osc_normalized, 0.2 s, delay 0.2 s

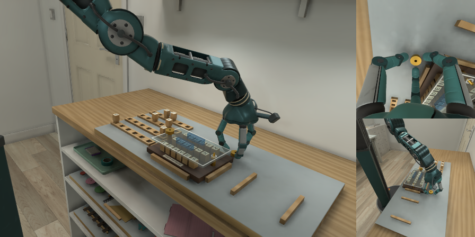R 292 -533 44, 1 -4 -100, -63 77 -4, 37, tips 0 -27 152, 23 13 152, -23 13 152. Base. Camera -396 -437 402, 92 11 -37, 14 -99 6

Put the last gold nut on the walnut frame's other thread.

[0.000, 0.000, 0.000, 0.000, 0.000, 0.000, 0.53, 0.000, 0.010, 0.002, -0.014, -0.008, -0.001, 0.014, -0.008, -0.001, 0.000, 0.000, 0.000]
